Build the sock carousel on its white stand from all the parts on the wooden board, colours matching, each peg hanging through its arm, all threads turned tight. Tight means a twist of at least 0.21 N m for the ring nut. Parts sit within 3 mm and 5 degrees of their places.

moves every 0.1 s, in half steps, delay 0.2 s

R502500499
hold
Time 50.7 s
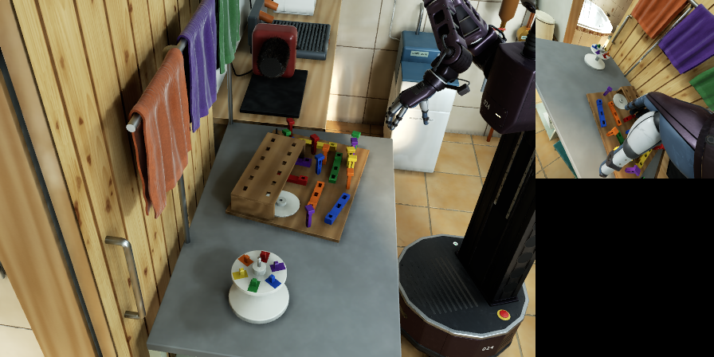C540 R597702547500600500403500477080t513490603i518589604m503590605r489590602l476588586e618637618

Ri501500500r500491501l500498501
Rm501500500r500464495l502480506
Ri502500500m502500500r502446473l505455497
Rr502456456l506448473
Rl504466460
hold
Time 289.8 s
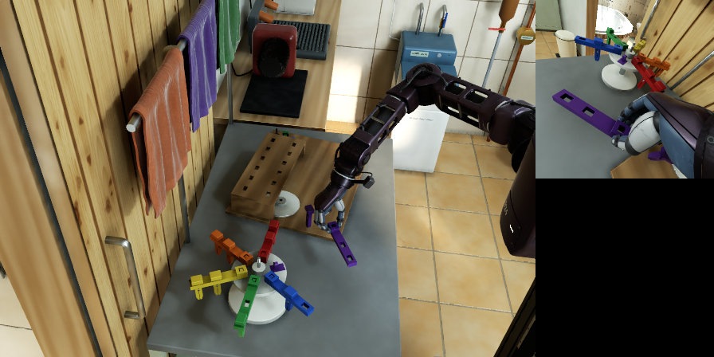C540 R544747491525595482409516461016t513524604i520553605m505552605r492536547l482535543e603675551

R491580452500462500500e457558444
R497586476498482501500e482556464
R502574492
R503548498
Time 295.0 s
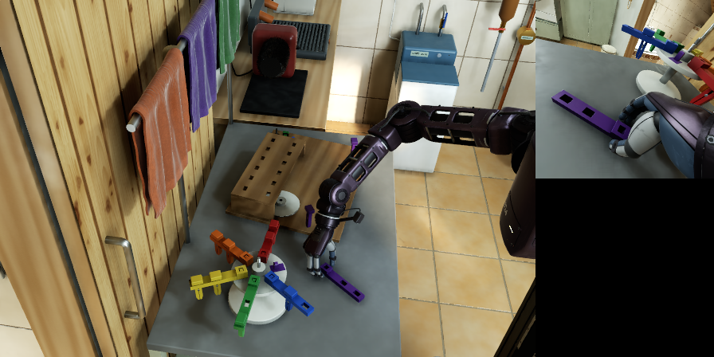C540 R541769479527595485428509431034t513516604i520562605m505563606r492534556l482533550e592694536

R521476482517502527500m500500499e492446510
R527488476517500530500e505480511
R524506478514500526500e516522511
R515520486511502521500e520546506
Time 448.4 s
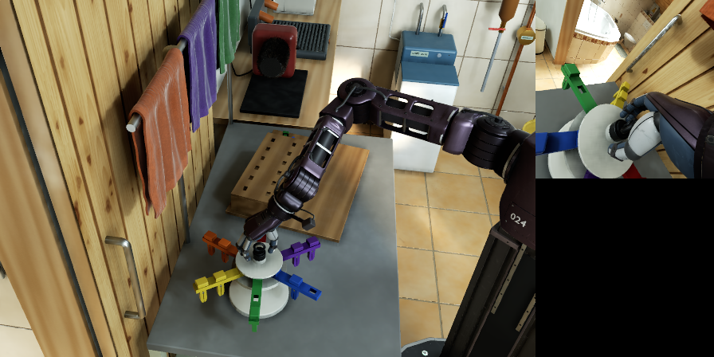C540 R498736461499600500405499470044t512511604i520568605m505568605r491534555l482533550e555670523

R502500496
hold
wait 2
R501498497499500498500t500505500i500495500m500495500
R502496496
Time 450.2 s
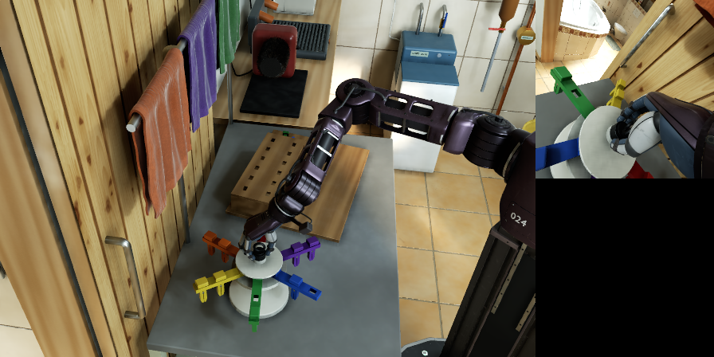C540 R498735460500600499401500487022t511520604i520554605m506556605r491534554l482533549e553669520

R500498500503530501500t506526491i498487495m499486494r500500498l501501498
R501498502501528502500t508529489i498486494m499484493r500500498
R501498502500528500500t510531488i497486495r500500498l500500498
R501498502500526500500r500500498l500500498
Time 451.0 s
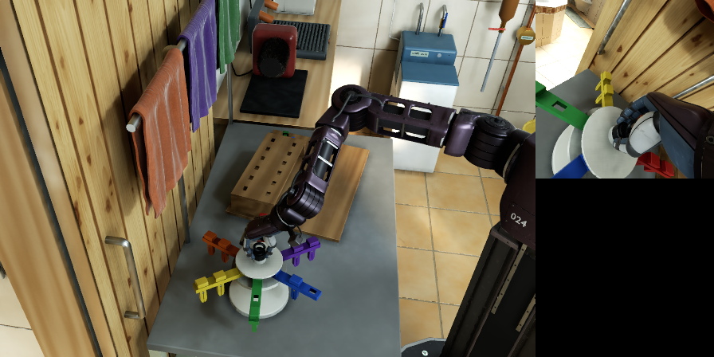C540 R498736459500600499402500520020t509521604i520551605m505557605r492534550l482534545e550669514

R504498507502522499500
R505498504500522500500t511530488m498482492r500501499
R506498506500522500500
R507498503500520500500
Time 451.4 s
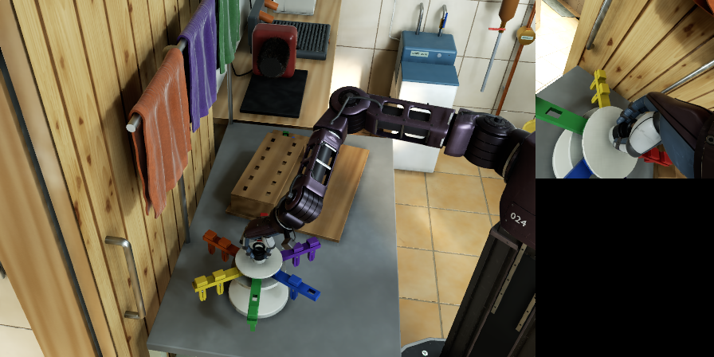C540 R497735460500600500407500536020t509522604i520551605m506558606r492535548l482535543e549668510

R507498503502514499500
hold
Rt503527488i498486494m500477489r500501499
R508500502500502500500t496516492i499490496m501483493
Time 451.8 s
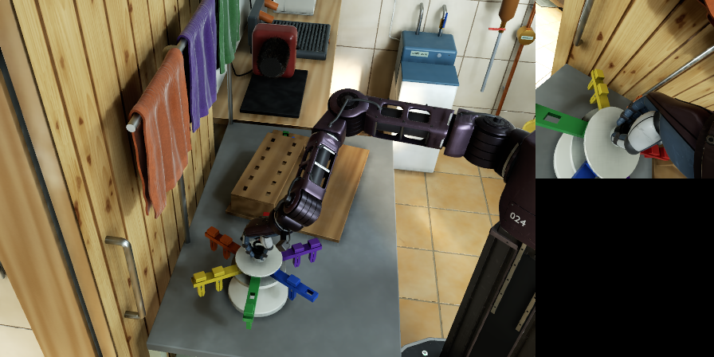C540 R497735460500600500410500544009t519531602i519548604m504557605r492535547l482535543e548669508

Rt495511495i499489496m500486495
R510500496t495511495i499488496
Rt495512494i498486495m499488496
R508502497t496513493i498485494m500487495
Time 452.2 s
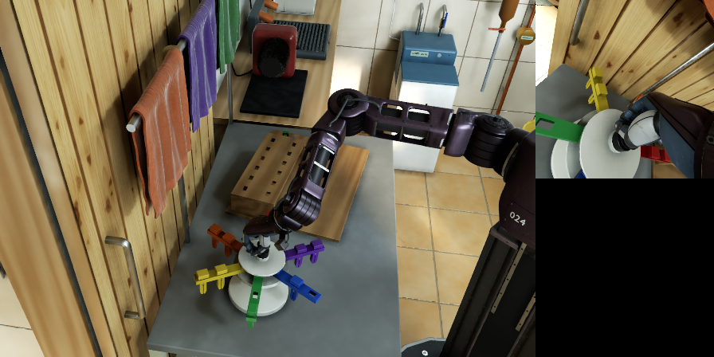C540 R497735461500600500411500546000t521542598i519547604m505548603r492536547l482535543e548668507

R506504498
R504506500t496514492i500484493m498487494
R502506499
R500506500
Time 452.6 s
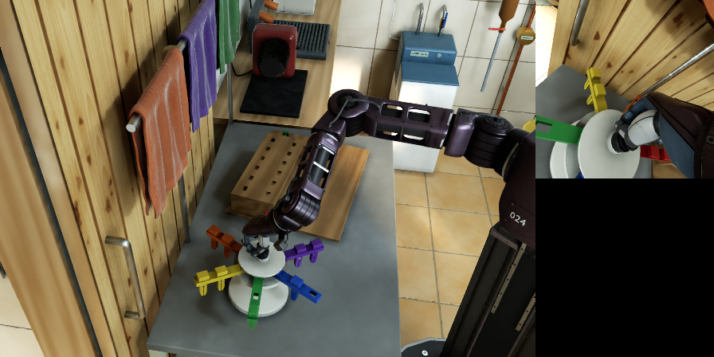C540 R496735460500600500411500546000t521542599i517546604m508546603r492536547l482535543e548668507

R499506503i503485494
R499506503
R500504500t498514492
R502502499
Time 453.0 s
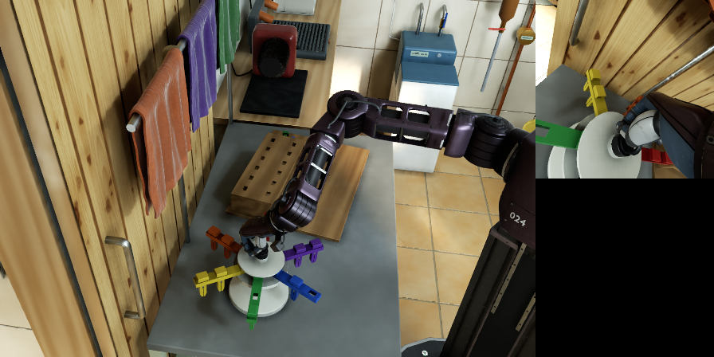C540 R494736461500600500411500545000t519543599i514546605m502542602r492536547l482535543e548669507

R503502498i503484493
R504500500t498515491
R504498500
R502498499m502492496
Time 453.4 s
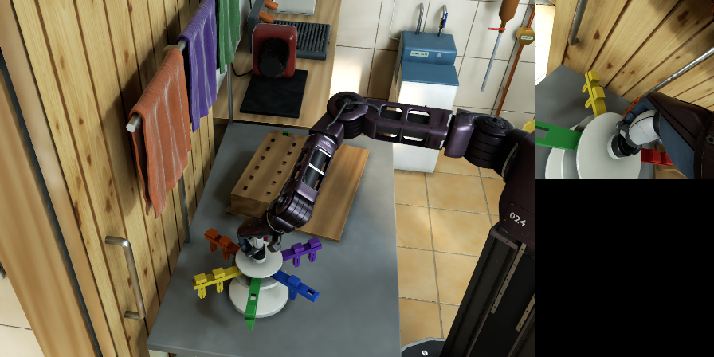C540 R493737461500600500411500545000t519543599i514546605m502541602r492536547l482535543e548669506

R503498498
Ri503483493
Rt498516491i502483493m499493496
Rm499492496
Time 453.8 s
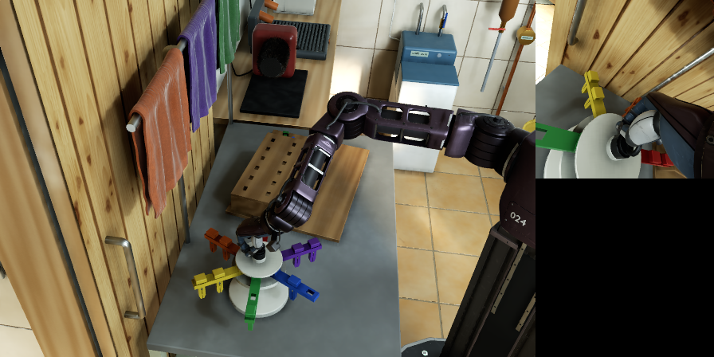C540 R493737461500600500411500545000t519542600i514546605m505539602r492536547l482535543e548669506

Rt498517490i500482492
hold
R504498500500500500500t498517490m500492495
hold
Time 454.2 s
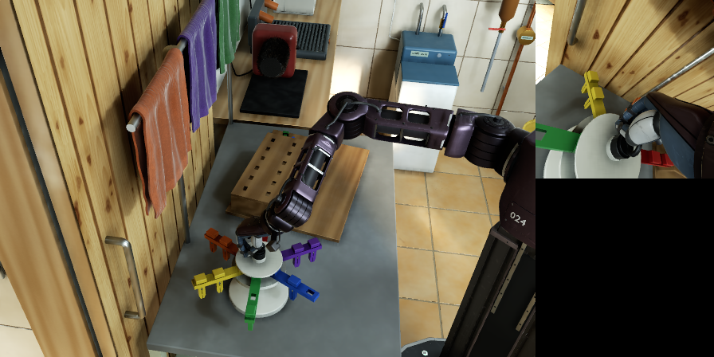C540 R492737461500600500411500546000t519543600i520547606m504538602r492536547l482535543e548669506

Rt498516490i496481492
Rt497516489i496482492
Rt497515489
R505496497t497510492i495486494m500495497r499501499l500501499
R502494499t500505496i494492497m500496498
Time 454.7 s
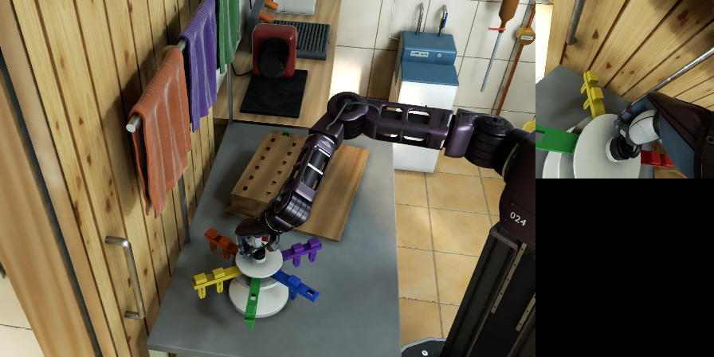C540 R492737461500600500411500546000t515547597i523542605m504537601r492536547l482535543e548669506

R497488499t500502499i496495498m500497498
R500476500t501501501m500498499
R502462499r500500501l500500501
R503452501t501496503i499498499m500502501r500500502l501498502e505478511
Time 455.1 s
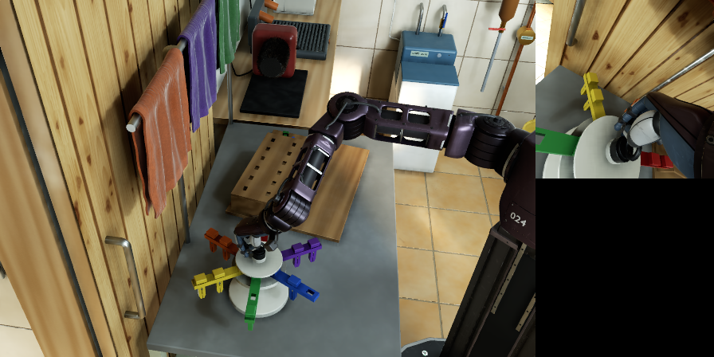C540 R492736461500600500411500546000t513547597i519541604m504536601r491537546l481536542e547669505

R503448501t500485506i501507501m501511504r501497505l501498504e503468505
R502452499t500480507i501511501m501515504r501496506l501498506
R506460498500496500500t500477507i501512501m501515504r500498506
R518474498500482500500t499466507i501519502m501524504r500500504
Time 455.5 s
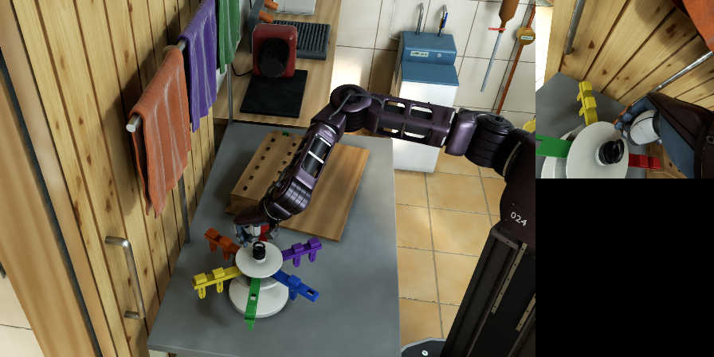C540 R492727461500600500411500545000t513547597i520543605m504539602r492535549l482534545e548665507

R529484498500468500500t499470504i500519500r500501503e514496541
R537492498500460500500m500515500r500500502l500500501e517498546
R536496496500460500500t500493500l500500501e518500543
R522502498500460500500i499502500
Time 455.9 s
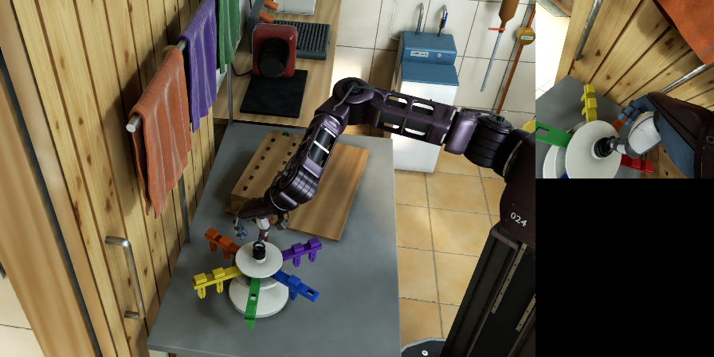C540 R495722461500600500405500533035t513515604i521564606m505562606r492534555l482533549e550663511

R509502499500460500500
R502504499500460500500
R502504499500464500500
R502502499500478500500
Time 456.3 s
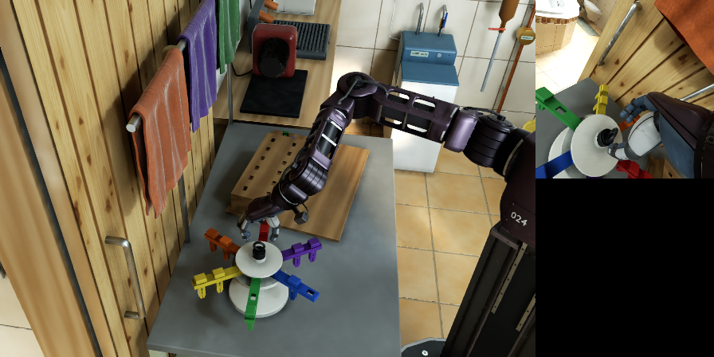C540 R498722461500600500400500502044t513511604i520568605m505567605r492534556l482533550e553664520

hold
R502500499500498500500
hold
hold
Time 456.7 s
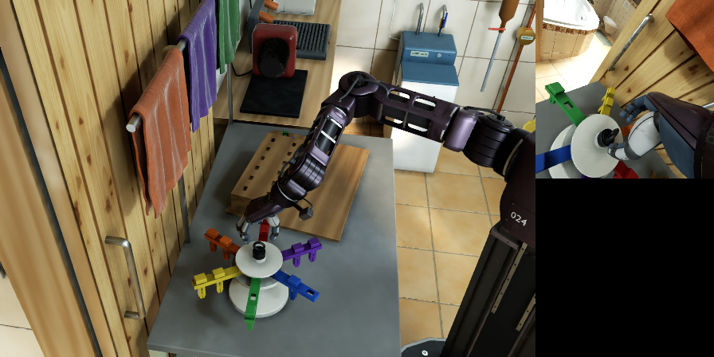C540 R498723461500600500400500492044t513511604i520568605m505568605r492534556l482533550e554665521

R503516501500490500500t500501500i500499500m500499500
R501534502500478500500
R501546502500470500500
R500542500498470501500i500499500
R502536499498474501500
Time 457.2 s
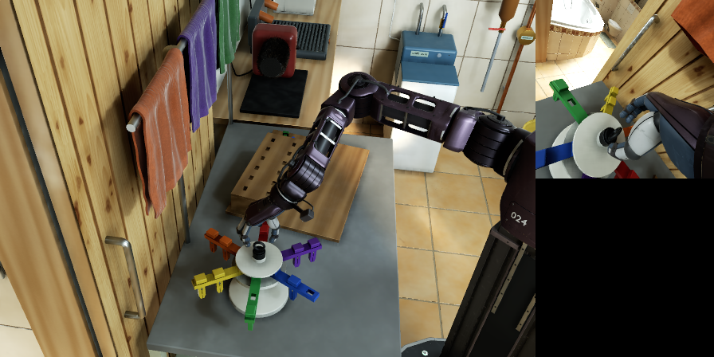C540 R498727461500600500402500483042t513512604i520567605m505567605r492534556l482533550e555667522

R502528499500478500500
R503518498500484500500
R503510498
R502504499500496500500
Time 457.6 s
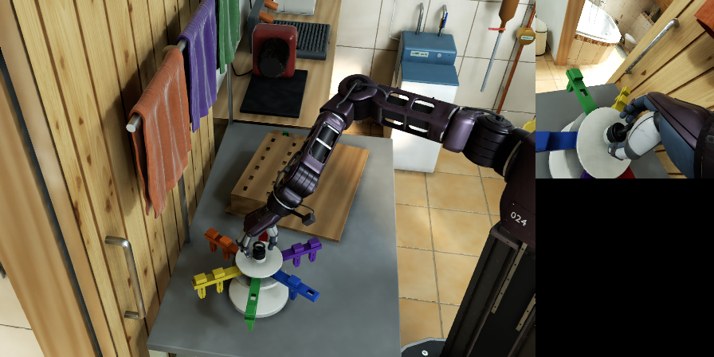C540 R498734461500600500406500466042t513512604i520566605m505567605r492534556l482533550e555668523

hold
R502500499500500500500
hold
hold
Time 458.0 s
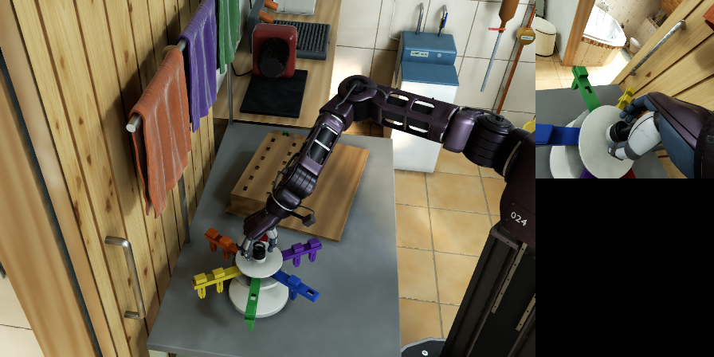C540 R498735461500600500407500463042t513512604i520566605m505567605r492534556l482533550e555669523

Rt500505500i500495500m500495500
R500500500
Rt500505500i500495500m500495500
Rt500504500i500494500m500495500
Rt500504500i500494500m500495500
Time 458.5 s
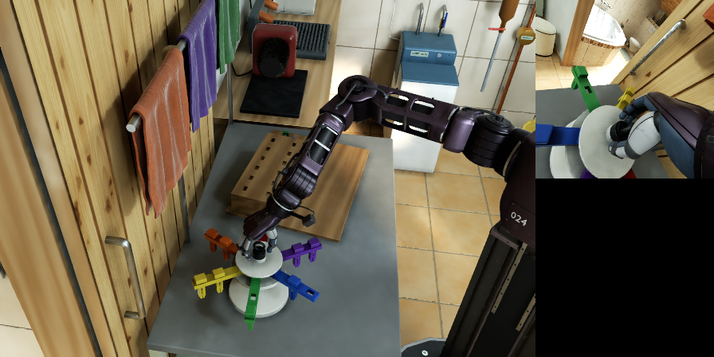C540 R498735461500600500407500464034t513516604i520562606m505562605r492534556l482533550e555669523

Rt500504500i500494500m500495500
Rt500499500i500494500m500495500
R502500499i500499500m501495500
Rt500506499i500497499m500498499
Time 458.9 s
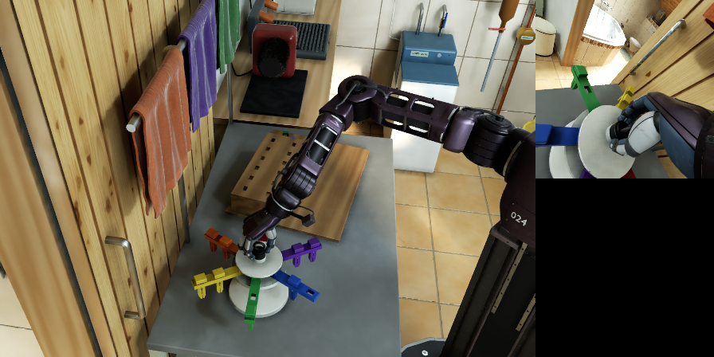C540 R498735461500600500407500464026t513518605i520557606m505557605r492534556l482533550e555669523

Rt501518496i499493498m500495498r500500498l500500499
Rt502526492i498488496m499492496l500500498
Rt501521494i499490497m500493497r500500497l501500498
Rt501520494i499489496m500491496l501501498
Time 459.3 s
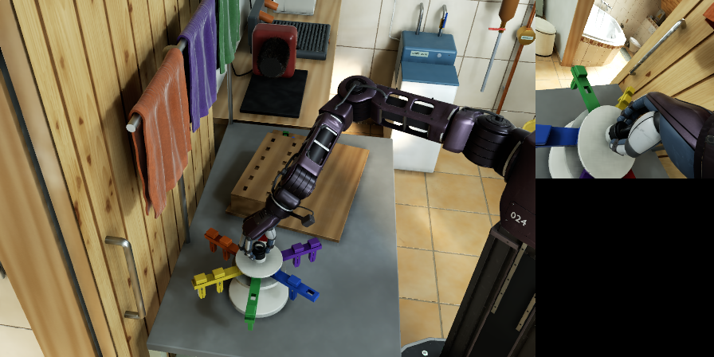C540 R498735461500600500407500464024t513519605i520555606m505556605r492534555l482533549e555669523

R502498499500508500500t501521494i499488496r500500498l501501498
R502498499501520502500r500500498
R502500499501524502500t501523492m499490496r500500498l500500498
R502500499501516502500t502524492r500500498l500500498
